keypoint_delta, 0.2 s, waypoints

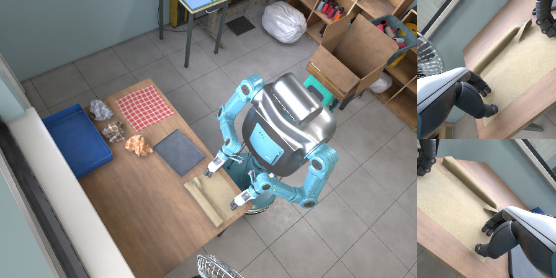R 226 1490 618, 0 100 0, -79 0 -61, 31, tips 15 23 124, 21 70 126, 4 70 125. L 355 1490 452, 0 100 0, 80 0 60, 31, tips 15 -24 125, 21 -70 125, 5 -70 125. Base. Camera 1505, 12 87 48, 99 -13 0

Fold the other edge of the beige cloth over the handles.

R500505501494499496505499504t500504500i500496500m500496500 L499504500495500495507500504t500495500i500504500m499505500 B500500500
